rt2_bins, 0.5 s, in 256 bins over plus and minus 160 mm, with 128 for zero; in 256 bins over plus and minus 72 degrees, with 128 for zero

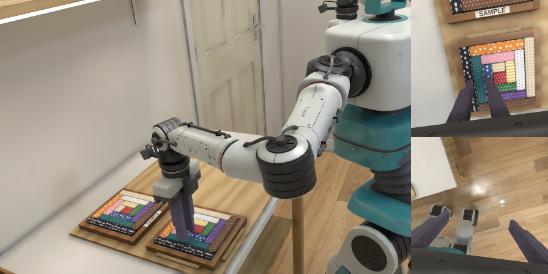R 316 -197 251, 0 0 -100, 0 -100 0, 128. L 207 557 61, 0 0 -100, 42 -91 0, 26. Camera -473 916 669, 75 -50 -43, -59 -80 -11

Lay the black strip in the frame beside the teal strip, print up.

0 128 128 128 128 128 128 0 170 38 164 127 127 128 115
